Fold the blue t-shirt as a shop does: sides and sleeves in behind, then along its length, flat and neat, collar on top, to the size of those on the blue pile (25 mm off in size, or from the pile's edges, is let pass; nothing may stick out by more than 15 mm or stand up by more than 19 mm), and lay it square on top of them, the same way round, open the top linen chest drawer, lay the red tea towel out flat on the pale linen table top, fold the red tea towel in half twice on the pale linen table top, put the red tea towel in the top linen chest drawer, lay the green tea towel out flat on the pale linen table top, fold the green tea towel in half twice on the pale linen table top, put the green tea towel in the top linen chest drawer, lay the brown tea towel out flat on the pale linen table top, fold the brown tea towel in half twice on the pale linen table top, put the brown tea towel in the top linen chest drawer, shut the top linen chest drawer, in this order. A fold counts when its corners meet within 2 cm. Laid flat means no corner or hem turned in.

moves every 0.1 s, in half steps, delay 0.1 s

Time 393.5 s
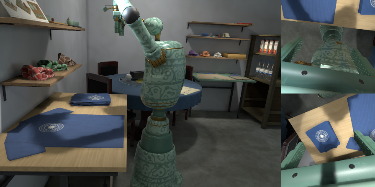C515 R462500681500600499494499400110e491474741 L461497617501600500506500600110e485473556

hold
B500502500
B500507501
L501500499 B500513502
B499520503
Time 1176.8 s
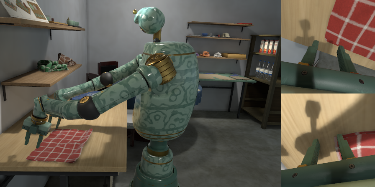C515 R368646561471596499596529502040e449568581 L378632476470596499595530502043e455568438

R497502500 L530486498
L531486496
R501500501 L534488496
L537488496
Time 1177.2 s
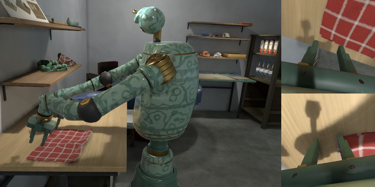C515 R367646561471596499596529502040e449568579 L385629475470596499595530502043e457567431

R503498500 L538486498
R503490500 L540486496
R506480500 L537488496
R508470500 L525494497
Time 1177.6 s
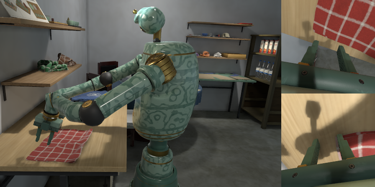C515 R368644560471596499596529502040e449568583 L393626475470595499595530502043e460567425

R513464498500500500493
R518462495
R525464494500500500494
R538462492
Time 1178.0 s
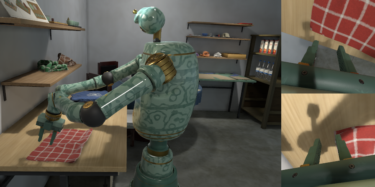C515 R371637560470595500595530502027e451570592 L394626475471596499596529502043e461567424

R548460490499500499493
R561460489e516500556
R562462487
R541476492
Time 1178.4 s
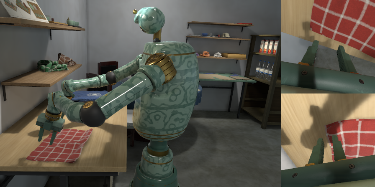C515 R383628557470595499595530502020e455570604 L394626475471596499596529502043e461567424

R515492495
hold
hold
hold
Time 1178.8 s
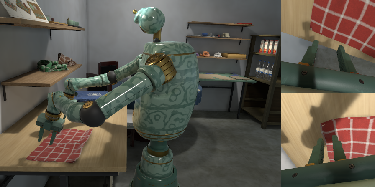C515 R385627557471596499596529502020e455570605 L394626475471596499596529502043e461567424

hold
L501498501
hold
hold
L500498500
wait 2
R508500494501500499497 L507500490510488496505
R517500488 L514500480518478490509
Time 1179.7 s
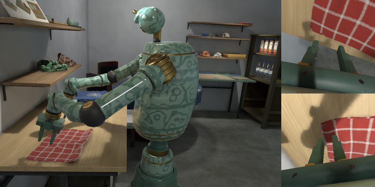C515 R385627557471596499596529502020e455570605 L394626475471596500596529503043e461567423

R521500484500500497500 L516500474521474490500
R519502485500500497497 L513500474521472490512
R518504487500500497500 L512500478522472488500
R518504487 L511500480524474489504
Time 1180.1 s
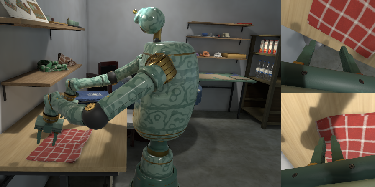C515 R389628554472596499596528502014e455571604 L397626469478597510595519526055e465567418

R518504487500500497500 L511500480524474489500
R518504487500500497496 L512500481522472488504
R517504488500500497500 L511502486522472488500
R515506490500500497500 L508502488522474488504
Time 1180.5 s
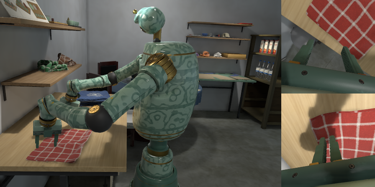C515 R392629551474597499597526502009e456572604 L399626466483596522588505547063e469568413

R515506490 L507502490521474490500
R515506490500500497500 L506500494521472490503
R514506488500500497500 L504500496522472488500
R512506490500500497497 L504502498522474488504
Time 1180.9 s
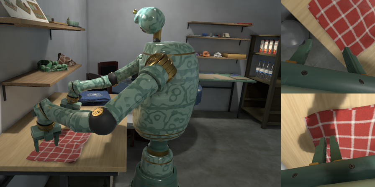C515 R395630549476597500597524502009e456573603 L400627464484593534577490563070e472569411

R511508491500500497500 L503506503519476485500
R511508491500500497495 L503508506519476480504
R510508493500500497500 L503514506516476477500
R508506494 L503518506516476477503
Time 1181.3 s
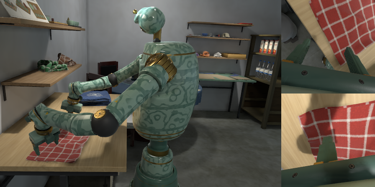C515 R397632547478597500597522502000e456574602 L401628464489589545561471573078e472570412

R507506496500500497500 L502520507516476477500
R507508496 L502522507518478478504
R507510496 L500526508518478478500
R506510497 L502528507515476478504
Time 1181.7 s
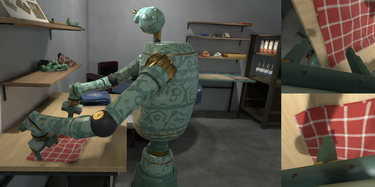C515 R399634546479598500598521502000e457575601 L401633466495584554542453578085e471573415

R504510496 L502528507515476478500
R504512496500500497500 L502528507516476477503
R506514494 L502528507518476478500
R504514496 L500528506516476480503
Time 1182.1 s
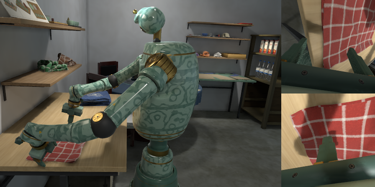C515 R400636545480598500598520502000e457576600 L401639467498577563518438576092e470576420

R504514498 L499526504515480481500
R504514498 L500526506512484484500
R506516497500500497500 L500530503507490490500
R504518496 L501534501
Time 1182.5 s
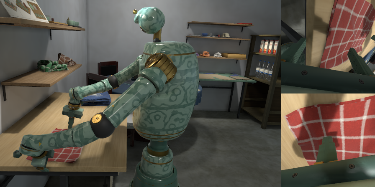C515 R400640544481598500598519502000e458577599 L401645468499571571500429571095e468578426

R503518497 L500534500
R503518497 L500532500
R503516497 L500526500
R503516500 L500522500
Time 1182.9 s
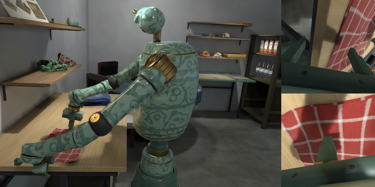C515 R401644543482598500598518502000e458578597 L401653468499570571498429570095e465579433

R501514501 L500518500
R500514500 L501514501
R500512500 L500510500
R501510499501500499500 L500506500
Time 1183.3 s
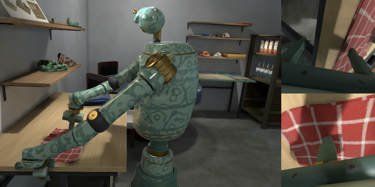C515 R401647544482598500598518502000e459579596 L401656468499570571499429570095e462578438

R501506499 L500502500
hold
hold
hold
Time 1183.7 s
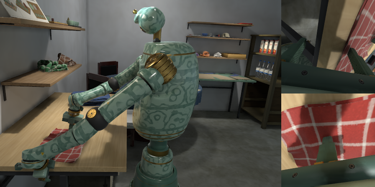C515 R401648543483598500598517502000e459580595 L401657468499570571499429570095e461578440

R501502501 L501502499
R503504500 L503504500500500500497
R508504497 L508502500501500501500
R517502494 L517500497503500500500
R522502491 L524502492503500500497
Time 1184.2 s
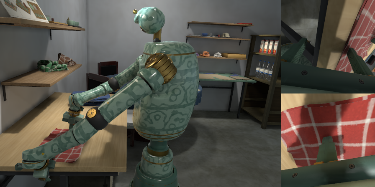C515 R402649543482598500598518502000e459580596 L402657468498570572499428570092e464580436

R521504490499500499500 L524500492504500498494
R520504491 L524502492504500498500
R521502492 L522502494503500500500
R515502495 L515502495
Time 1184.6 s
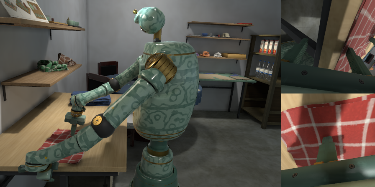C515 R406649541482598500598518502000e460581597 L406657467498567574498426567087e470583430

L508502497
hold
hold
R511502494 L514500497504502501496
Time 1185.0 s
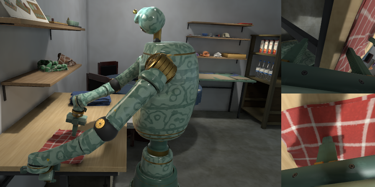C515 R407649541483598500598517502000e461581597 L408657467498567574498426567087e471583429

R522504491 L524500495507502501492
R528502488500500497500 L530500492508500500500
R528504488 L532502492508500500496
R528504488500500497500 L532502492508500500500
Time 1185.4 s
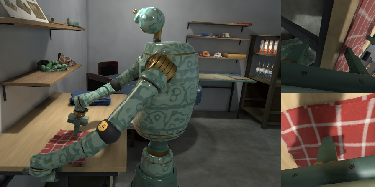C515 R411649539483599500599517502000e462582597 L412656466498562578499422562076e476585425

R529502489500500497500 L532502492508500500496
R528502488500500497500 L531500494508502500500e522504480
R528504488500500497500 L532502492508502500495e521502481
R528502488501500496500 L531500494508502500500
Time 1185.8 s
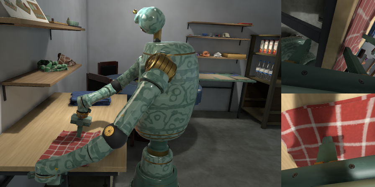C515 R416649536484599500599516502000e463584597 L418656465498557582499418557069e481587421

R528502488 L532502492508500500496
R528502488500500497500 L531502494508500500500
R528502488 L532502492508502500495
R527502489500500497500 L532500492508502500500
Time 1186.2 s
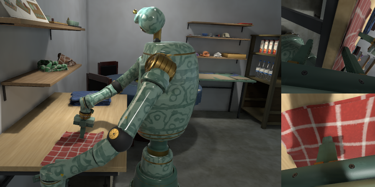C515 R422649534486599500599514502000e464585597 L424655463497551586499414551062e486588418

R528502488 L532502492507502498496
R528502488498500496500 L532502492508500500500
R528502488498500496500 L532502492508500500495
R528502488 L532502492508502500500
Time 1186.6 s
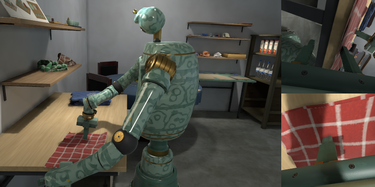C515 R427649532488599499599512502000e465586597 L430655462497544590499410544055e491589416

R525502488500500497500 L531504494507502498500e523512499
R517502491 L521502495e517510502
Le507504501
hold
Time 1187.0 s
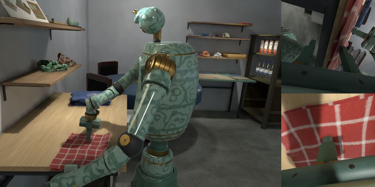C515 R431649530489599499599511502000e466587596 L435655460498540591499409540054e494591416

L501502501
hold
hold
L502500504504500501496
L502498507510500501492
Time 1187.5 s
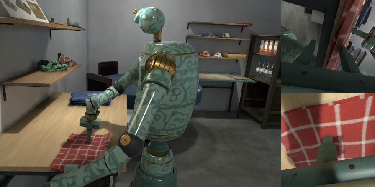C515 R431649530489599499599511502000e466587596 L435655460498539592499408539054e494591416

L502498507511500500500e489512523
L502500507511502500495
L502498507511502500500
L500498508511500500493e488510522
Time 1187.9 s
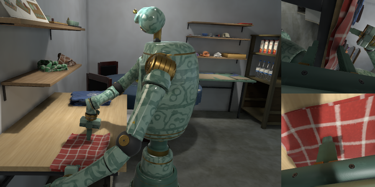C515 R431649529489599499599511502000e466587596 L435654461498530595500405530042e492592421

L502494507
L502492504501502499494
L500488503e511504500
L499488501500500500494e514506500
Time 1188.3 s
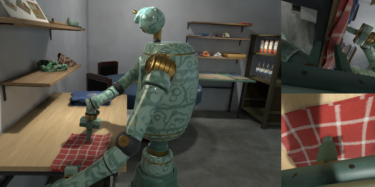C515 R431649529489599499599511502000e466587596 L435652462498527596499404527030e492594422

L501486499e514502494
L501486499499500501495
L500488500497500500500
L500492500497500500495
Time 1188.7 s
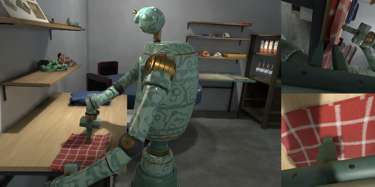C515 R431649529489599499599511502000e466587596 L435649462498528596499404528019e495594420

L501492499497500500500
L500490497497500500495
L499490499497500500500
L500492500497500500497
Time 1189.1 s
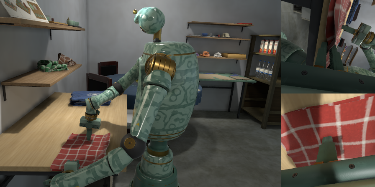C515 R431649529489599499599511502000e466587596 L435648461498530595500405530009e497593418

L501496499497500500500
L501498499496500499500
L500500500496500499500
L500500500496500502500
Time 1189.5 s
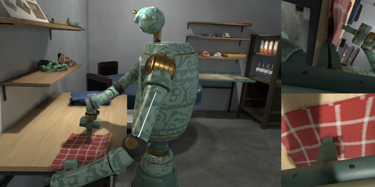C515 R431649529489599499599511502000e466587596 L435647461498533594499406533003e498593417

L500498500496500502500
L501496501494500500500
hold
L500496500496500499500
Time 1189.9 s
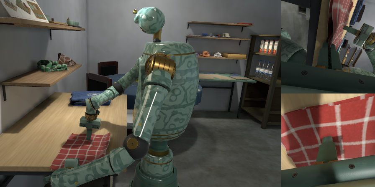C515 R431649529489599499599511502000e466587596 L435647461498536593499407536003e499592416

hold
hold
L501500501
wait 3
R500480503 L499490501493500502500
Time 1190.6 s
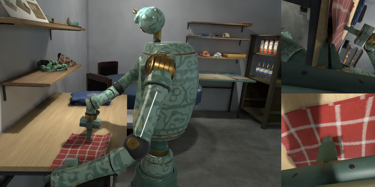C515 R431649529489599499599511502000e466587596 L435647461498537593499407537003e500592415

R502460504 L500480503486500500500
R500448503 L502476504484500499500
R502450504 L502476507484500499500
R500452511497500497500 L500476508484500499500
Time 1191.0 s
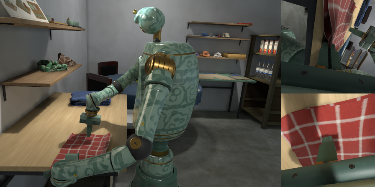C515 R431641530489599499599511502000e463584598 L435643462498546589499411546003e503589410

R501456523493498493500 L500474511486500500500
R500456541488498492500 L500472514486500500500
R500456555488500492500 L502474516486500500500
R500458566488500492500 L501472520483500500500
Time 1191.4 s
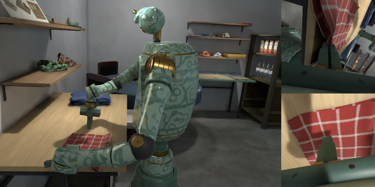C515 R431631536493600493600507502000e463579609 L435638465498555583499417555003e504586406

R500462569488498492500 L499470524479500499500
R500468569488498492500 L499468533476500499500
R499472568490500493500 L500468538476500499500
R499478565490500496500 L500468544477500501500
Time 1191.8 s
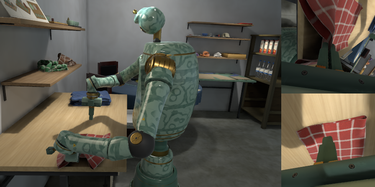C515 R431623551499599484600502502000e468573623 L435631471498568573498427568003e501582403

R500482561490500499500 L500472547477500501500
R500482558490500499500 L501476551476502499500
R500484558490500499500 L501482551477500498500
R502486559490500499500 L498490551479500499500
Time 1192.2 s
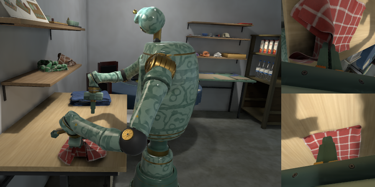C515 R431619564500597477600500502000e476568634 L435626481499580561499439580003e493581406

R502488559492500500500 L498494551479500499500e456510538
R503488558492500500500 L500494552477500501500e453512544
R503490558492500500500 L500496552477500501500e450508547
R502494559492500500500 L500496555477500501500e448504552
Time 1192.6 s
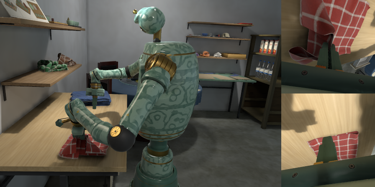C515 R431617576500596470600500502000e485563643 L434625492499588547498453588003e483583415

R501496557492500500500 L500498555479500499500
R501496537 L500498558479500499500
R502498513 L500498555479500499500
L499498554477500501500
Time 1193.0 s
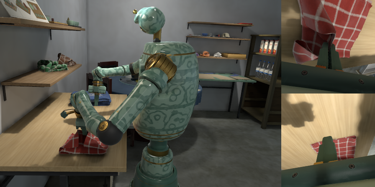C515 R431616585500594466600501502000e490560647 L434625504499595532498468595003e471583428

L500498552479500499500
L501500554482500499500
L501504551484500499500
L501508551486500500500
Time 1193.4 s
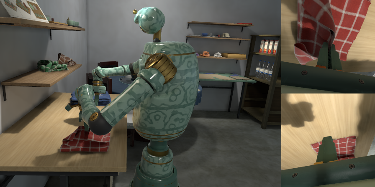C515 R431616586500594466600501502000e490560647 L434625515500598518498482598003e463580442

L500510550486500500500
L500514550486500500500e488498571
L500516550487500502500
L503520549486502500500
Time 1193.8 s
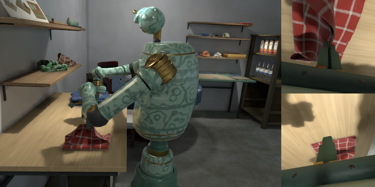C515 R431616586500594466600501502000e490560647 L433628526500600507497493600003e459580457

L500520544489500500500
L499512527493500502500
hold
hold
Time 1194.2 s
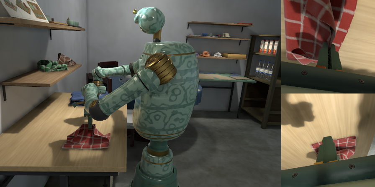C515 R431616586500594466600501502000e490560647 L433631533500600500498500600003e459578466

hold
hold
L501500501
hold
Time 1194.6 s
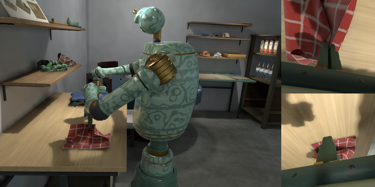C515 R431616586500594466600501502000e490560647 L433631533500600500498500600003e459579466

hold
hold
hold
hold
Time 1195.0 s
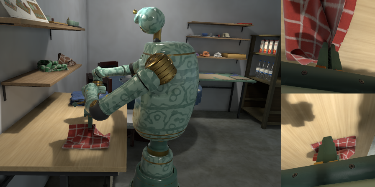C515 R431616586500594466600501502000e490560647 L433631533500600500498500600003e459579466

hold
L500500497 B500499500
L500500494 B500498500
L501498493 B500497500
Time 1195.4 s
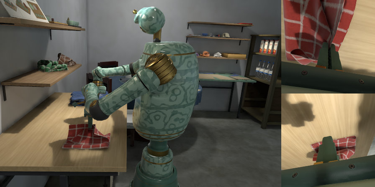C515 R431616586500594466600501502000e490560647 L433631533500600500498500600003e459579465

L501498490 B500495500
L501500487 B500493500
L501500484 B500492500
L501498482499500499500 B500492500
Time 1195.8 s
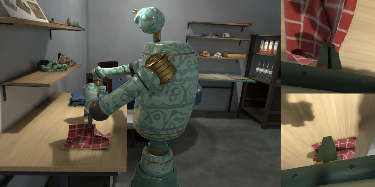C515 R431616588500594466600501502000e490560650 L433631533500600500498500600003e459579465

L501498479 B500490500
L501500479 B500489500
L499500477 B500488500
L499500475 B500487500
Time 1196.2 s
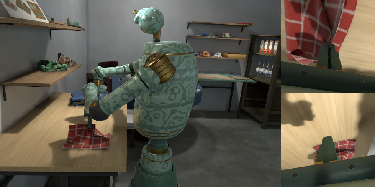C515 R431616592500594466600501502000e489560654 L433631533500600500498500600003e459579466

L501500470 B500486500
L502500472 B499485500
L502498469 B499484500
L502498469 B500484500
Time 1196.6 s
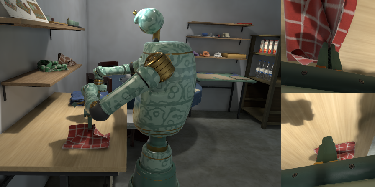C515 R431616598500594466600500502000e490560661 L433631533500600500498500600003e459579466

L499500466 B500483500
L499500463 B500483500
L502500466 B500483500
L502500466 B500483500
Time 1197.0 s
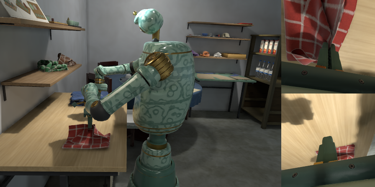C515 R431616606500594466600500502000e489560668 L433631533500600500498500600003e460579466

L500500465e512506470 B500483500
L499500466 B500483500
L501500467 B499483500
L501498467 B499483500
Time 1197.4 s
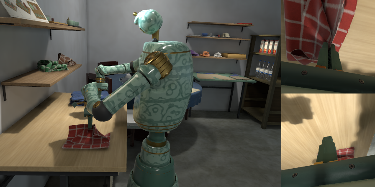C515 R431616613500594466600500502000e489560675 L433631533500600500498500600003e462580467

L502498469 B500484500
L502500469 B500484500
L499502469 B500485500
L501500473 B500486500
